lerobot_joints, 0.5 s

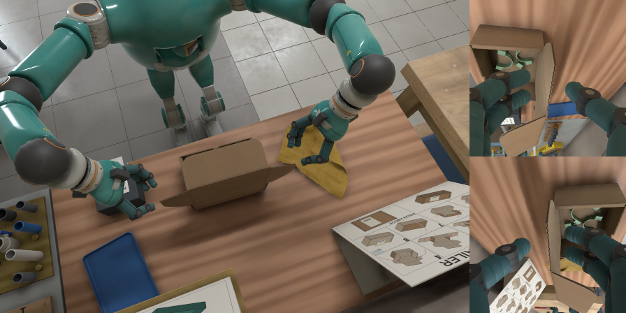R joints 130 65 -63 63 -70 94 40, 654 -190 1022, 17 42 -89, -98 14 -12, 34, tips 0 -26 146, 12 25 147, -12 25 146. L joints 133 59 -69 51 -67 95 30, 670 179 1021, 12 -43 -90, 99 4 11, 34, tips 0 26 145, 12 -25 146, -12 -25 147. Torso joints 305. Base. Camera 854 -64 1646, -33 13 -93, 34 94 1
{"right_j1.pos": 129.7, "right_j2.pos": 64.6, "right_j3.pos": -63.0, "right_j4.pos": 62.8, "right_j5.pos": -70.1, "right_j6.pos": 93.7, "right_j7.pos": 40.4, "right_grip.pos": 27, "right_thumb_x.pos": 0.0, "right_thumb_y.pos": -26.2, "right_thumb_z.pos": 145.5, "right_index_x.pos": 11.5, "right_index_y.pos": 24.9, "right_index_z.pos": 146.7, "right_middle_x.pos": -11.5, "right_middle_y.pos": 24.8, "right_middle_z.pos": 146.5, "left_j1.pos": 133.5, "left_j2.pos": 59.0, "left_j3.pos": -68.9, "left_j4.pos": 51.5, "left_j5.pos": -66.6, "left_j6.pos": 95.1, "left_j7.pos": 30.2, "left_grip.pos": 27, "left_thumb_x.pos": 0.0, "left_thumb_y.pos": 26.4, "left_thumb_z.pos": 145.4, "left_index_x.pos": 11.5, "left_index_y.pos": -25.0, "left_index_z.pos": 146.5, "left_middle_x.pos": -11.5, "left_middle_y.pos": -24.9, "left_middle_z.pos": 146.8, "t1.pos": 305.3, "forward.pos": 0.0, "left.pos": 0.0, "turn_left.pos": 0.0}

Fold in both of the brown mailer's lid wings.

{"right_j1.pos": 128.2, "right_j2.pos": 64.4, "right_j3.pos": -63.2, "right_j4.pos": 64.4, "right_j5.pos": -70.4, "right_j6.pos": 91.9, "right_j7.pos": 41.9, "right_grip.pos": 27, "right_thumb_x.pos": 0.0, "right_thumb_y.pos": -26.8, "right_thumb_z.pos": 145.8, "right_index_x.pos": 11.5, "right_index_y.pos": 24.6, "right_index_z.pos": 146.8, "right_middle_x.pos": -11.5, "right_middle_y.pos": 24.2, "right_middle_z.pos": 146.7, "left_j1.pos": 131.9, "left_j2.pos": 58.8, "left_j3.pos": -69.1, "left_j4.pos": 53.4, "left_j5.pos": -66.7, "left_j6.pos": 93.7, "left_j7.pos": 31.6, "left_grip.pos": 27, "left_thumb_x.pos": 0.0, "left_thumb_y.pos": 27.0, "left_thumb_z.pos": 145.2, "left_index_x.pos": 11.5, "left_index_y.pos": -25.5, "left_index_z.pos": 146.3, "left_middle_x.pos": -11.5, "left_middle_y.pos": -25.0, "left_middle_z.pos": 146.5, "t1.pos": 305.3, "forward.pos": 0.2, "left.pos": 0.1, "turn_left.pos": 0.0}
